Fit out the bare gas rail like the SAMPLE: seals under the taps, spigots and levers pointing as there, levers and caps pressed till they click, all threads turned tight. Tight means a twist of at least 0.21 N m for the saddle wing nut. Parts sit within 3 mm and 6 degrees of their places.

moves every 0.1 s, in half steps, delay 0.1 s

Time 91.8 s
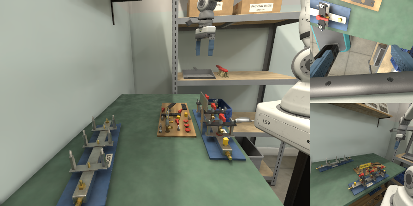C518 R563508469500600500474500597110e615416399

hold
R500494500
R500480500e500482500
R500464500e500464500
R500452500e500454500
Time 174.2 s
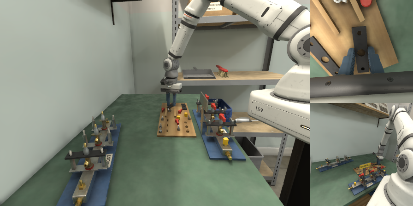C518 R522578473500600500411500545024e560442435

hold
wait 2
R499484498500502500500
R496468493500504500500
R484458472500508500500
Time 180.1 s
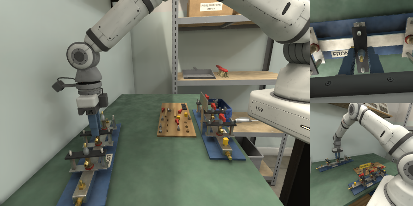C518 R453561365500600500489500599023e531451370

hold
hold
R500498500500500500510
hold
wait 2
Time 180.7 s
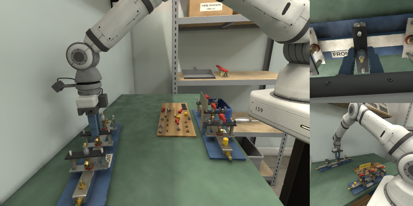C518 R453561364500600500489500599026e531451370

hold
hold
R501492502
R501476502
R505458504500496500500
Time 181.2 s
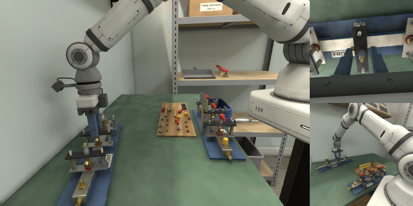C518 R453561365500600500489500599033e531451370

R512444514500492500500
R528448535500486500503
R552466560500476500500
R566486578501470497500
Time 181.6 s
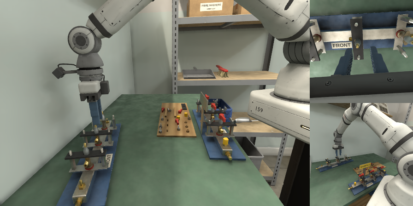C518 R455551368500600500483500599034e535443372

R572498584501468497500
R570504585500468500500
R571506586500468500500
R573506585500468500500
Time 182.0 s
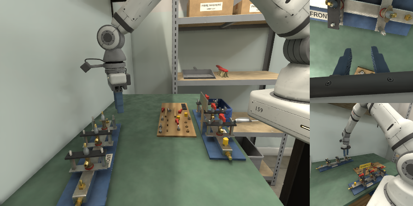C518 R470549385500600500461500592036e543433381

R572508584502468499500
R571510582502470499500
R569512583499470498500
R570514585499468498500
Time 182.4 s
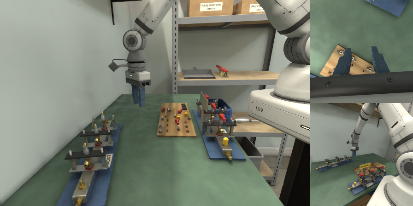C518 R485551403500600500440500580036e551427390

R570514585502468499500
R569516583502468499500
R569516583500468500500
R569516583500468500500
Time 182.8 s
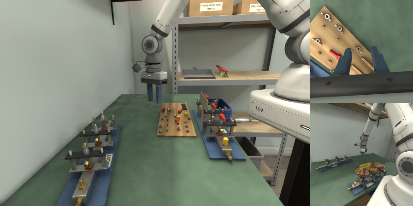C518 R500554421500600500423500564036e556424400

R569516583502468499500
R568518581502468499500
R568520581500468500500
R569520583500468500500
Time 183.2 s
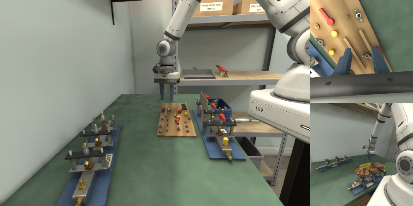C518 R515558439500600500410500544036e562424410

R569522583502468499500
R564522577502470499500
R556522567502474499500
R546520554500480500500
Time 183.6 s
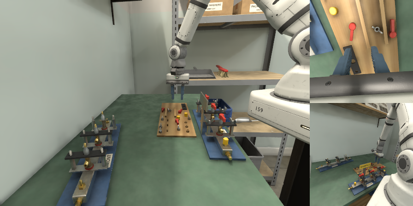C518 R530563456500600500402500522036e567426422

R535516542500484500500
R524514530502488499500
R515512519502490499500
R509508511
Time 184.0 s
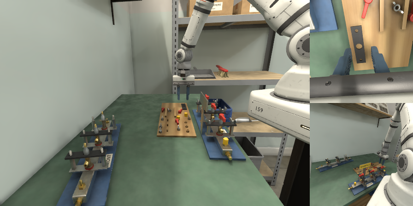C518 R538567466500600500400500509036e570428429

R505504504500498500500
R501502502
R500502500
hold
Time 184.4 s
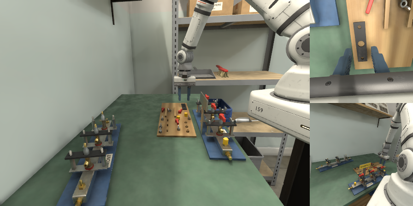C518 R539568467500600500400500507036e571429430

hold
hold
R499506498
R499514498
R501524497
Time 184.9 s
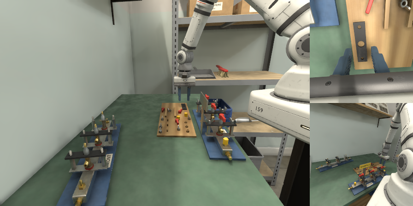C518 R539569467500600500400500507036e570430431

R502528499
R502528499
R500524500
R498518501
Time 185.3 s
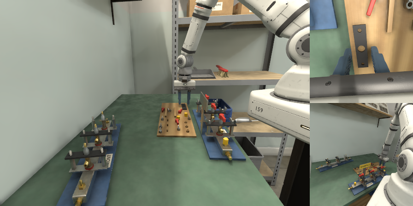C518 R539574467500600500400500507036e568433433

R500514500
hold
R500504500
R500502500500502500464
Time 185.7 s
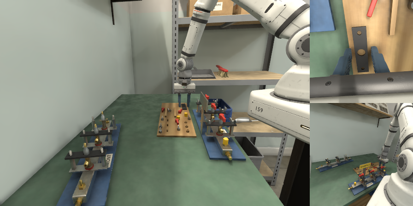C518 R539577467500600500400500507036e567435434

hold
R500500500500500500500
hold
hold
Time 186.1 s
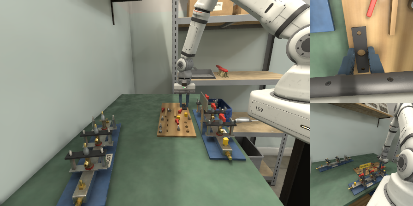C518 R539578467500600500400500508024e567436435

hold
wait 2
R500484500
R500464500
R500442500
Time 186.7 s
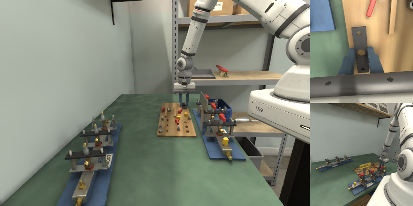C518 R539576467500600500400500507023e567435434

R495428496500502500500
R474428478500514500500
R451436457500526500500
R432454440500534500500
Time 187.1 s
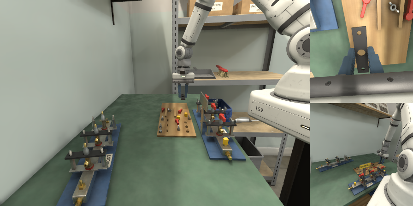C518 R536561464500600500401500514023e571426427

R422468434500536500500
R419476433498536501500
R418480431498536501500
R418484431498536501500
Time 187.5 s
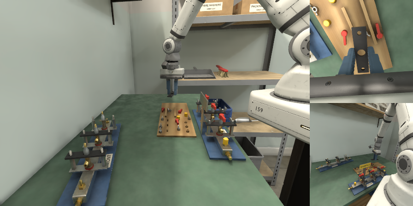C518 R519554450500600500408500540023e567423416

R416486432500536500500
R417486429500536500500
R417488429500536500500
R417488429498536501500
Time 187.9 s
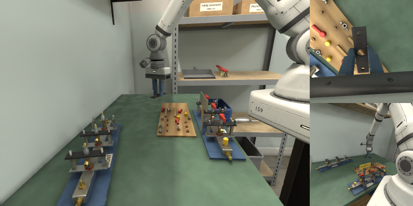C518 R501551435501600501422500563023e559424407

R415490430498536501500
R415492430501536502500
R417494429501536502500
R418494431498536501500
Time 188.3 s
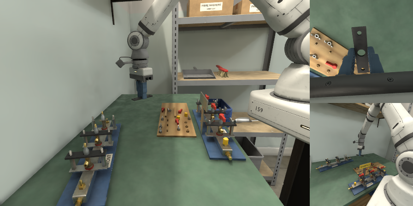C518 R483550420501600501441500581023e551429399

R418496431498536501500
R415496430500536500500
R417498429501536502500
R426500438499532503500
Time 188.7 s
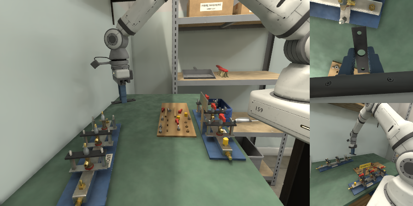C518 R465549405501600500465500594023e542436391

R437502448499526503500
R450504459500522500500
R461506467500516500500
R475508480498512501500
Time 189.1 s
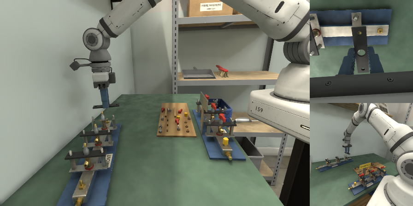C518 R452550394501600500483500599023e534446385

R486506487498508501500
R493504495
R496502497
hold
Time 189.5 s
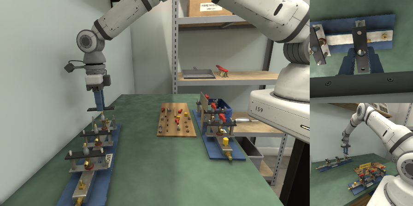C518 R449551392500600500488500599023e532449384

hold
hold
R503504501
R503506501501502502500
R503510501
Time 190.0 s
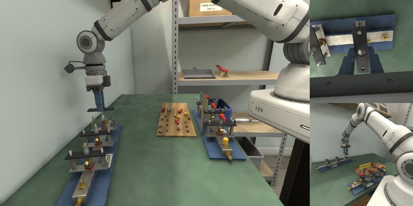C518 R449552392500600500488500599023e532450384

R502510499
R500510500
R500510500
R501510502
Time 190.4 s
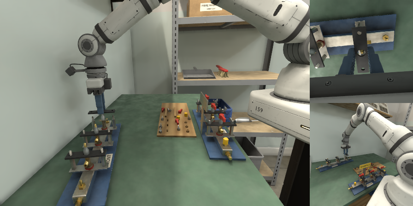C518 R449554392500600500489500599023e531450384

R501510502
R500508500
R500508500
R500510500
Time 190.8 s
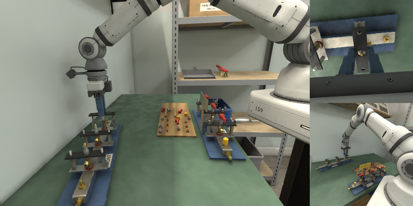C518 R449556392500600500489500599023e531451384

R500510500
R500510500
R502510499
R502510499
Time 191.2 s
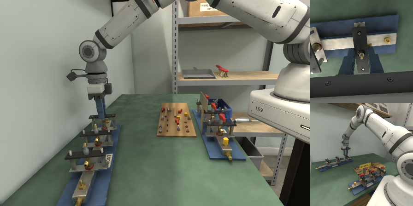C518 R449559392500600500489500599023e530453384

R500510500
R500508500
R500506500
R500504500
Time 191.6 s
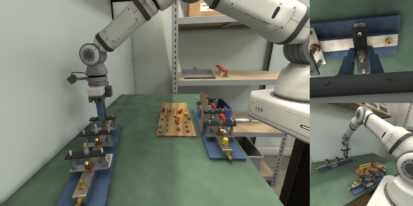C518 R449561392500600500489500599023e529454384

R500502500
hold
hold
R501500502500500500510
hold
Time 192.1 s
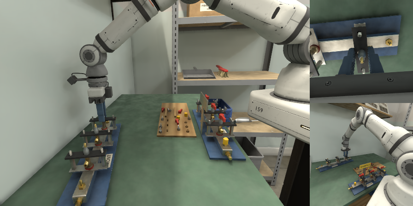C518 R449561392500600500489500599023e529454384

hold
hold
R500492500
R500476500
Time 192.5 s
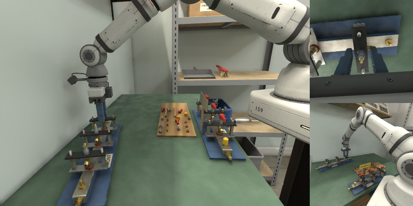C518 R449561392500600500489500599033e529454384

R506458499500494500482
R516444500500484500500
R538452502499468498500
R569476505501448497500
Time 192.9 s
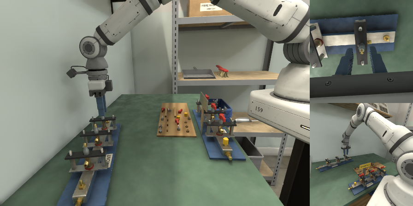C518 R451554392500600500484500599026e532449384

R592500504502434499500
R599510504500430500500
R597516505499430498500
R595522506499430498500
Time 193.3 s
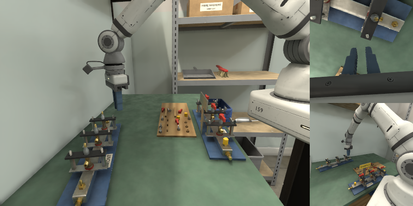C518 R468552393500600500443499582015e541436384

R594526505499430498500
R594528505499430498500
R587530504500434500500
R575528504500442500500
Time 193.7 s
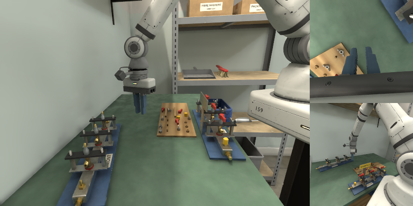C518 R488557394500600500410500543015e549428385

R561526503500452500500
R546524504499462498500
R531520503501472497500
R519516501502482499500
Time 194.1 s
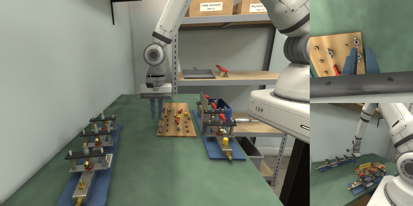C518 R501563394500600500400500507015e551426387

R509512500500490500500
R504506500500494500500
R501502502
hold
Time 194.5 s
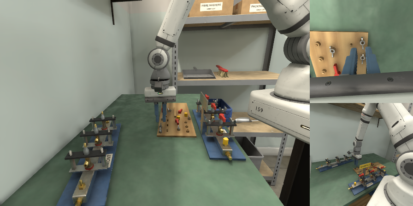C518 R504566394500600500400500498015e550426387

hold
R499506498
R499514498
R496522497500502500500
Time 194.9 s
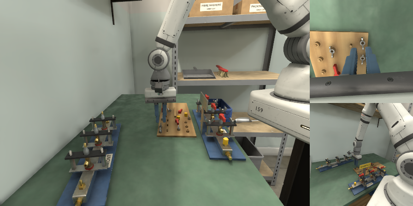C518 R504567394500600500400500497015e550427387

R496528497
R499528498
R500524500
R501518502
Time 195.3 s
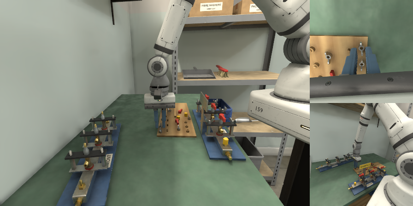C518 R503572394501600500400501498015e546430387

R501512502
R500508500
hold
hold
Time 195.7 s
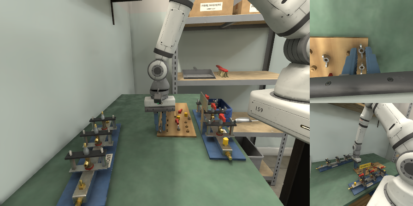C518 R503575394501600500400501498015e544433387

R500500500500500500485
hold
hold
hold
hold
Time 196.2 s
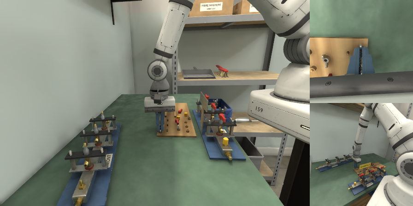C518 R503575394501600500400501498003e544433387

hold
hold
hold
R497486495
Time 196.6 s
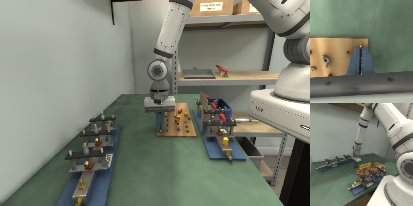C518 R503575394501600500400501498002e544433387

R492474486
R480466468500498500500
R465464449500496500500
R453462432500496500500
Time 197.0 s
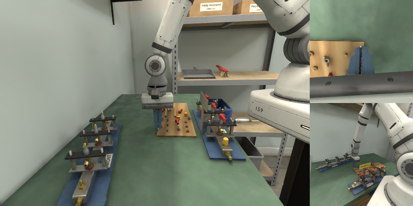C518 R500570389500600500400500497002e546430385

R449462421500496500500
R445462418498496501500
R443464418498496501500
R443466418499496498500
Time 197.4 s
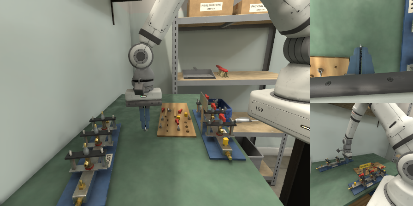C518 R489561373500600500400500494002e547429375

R443468415500496500500
R443470415498496501500
R444470417498496501500
R449476425500496500500
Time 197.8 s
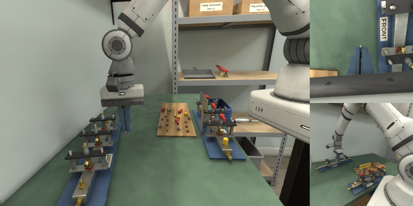C518 R477555355501600500400501491002e545432366

R454484434500496500500
R465490449
R473494460498498501500
R483500473
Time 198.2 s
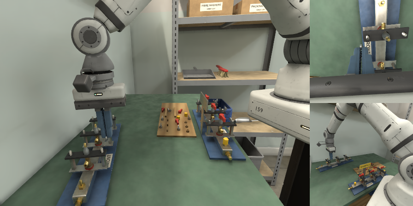C518 R468551342501600500401501489002e542438359

R489504484
R495506491
R498504497
hold
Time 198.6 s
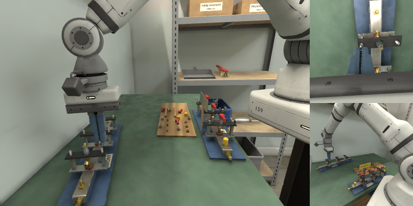C518 R465552338501600500401501488002e540440357

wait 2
R500504500
R499508498
R497510499
R500510500
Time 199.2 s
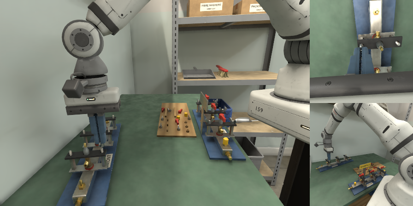C518 R465553338500600500401500488002e539441356

R501510502
R500510500
R500510500
R502508499
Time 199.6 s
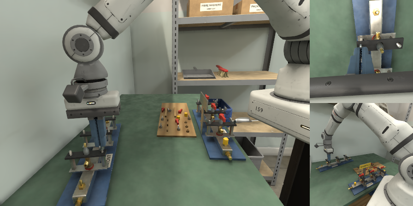C518 R465556338500600500401500488002e539442356

R500504500
R500502500
hold
hold
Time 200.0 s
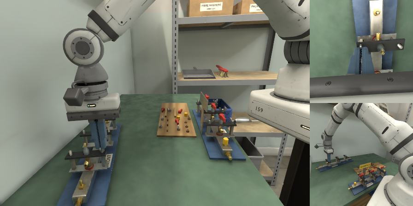C518 R465557338500600500401500488002e538443356

R500502500500500500525
hold
hold
hold
hold
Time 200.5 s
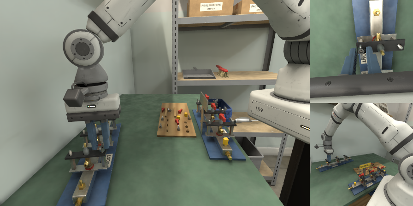C518 R465557338500600500401500488022e538443356

hold
R504498507
R510498522
R517496530
